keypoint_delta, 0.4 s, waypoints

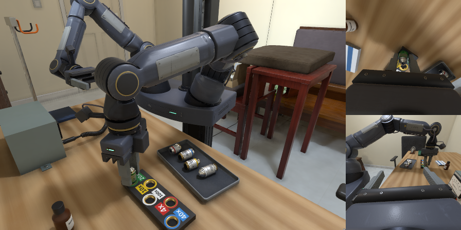R -247 220 695, 83 7 -56, -55 -7 -83, 110. L -99 334 371, 0 100 0, 30 0 96, 29. Camera 370, -1 45 89, 100 1 0

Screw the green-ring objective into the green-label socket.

R500500500 L500499500471500488527500509
